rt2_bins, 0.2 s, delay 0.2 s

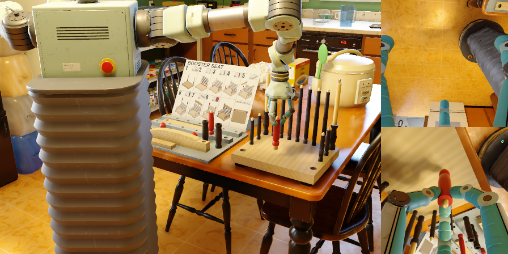R 139 -602 194, 0 0 -100, 9 100 0, 15, tips 0 -15 145, 14 9 145, -13 8 145. L 511 253 465, 0 0 -100, 0 -100 0, 142, tips 0 82 147, 71 -41 147, -71 -41 147. Base. Camera -1242 -328 712, 93 2 -36, 2 -100 -2

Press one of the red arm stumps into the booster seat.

0 104 102 123 128 128 128 232 128 128 128 128 128 128 128 128 128 128 128 128 128 128 128 0 128 128 128 128 128 128 128 128 128 128 128 128
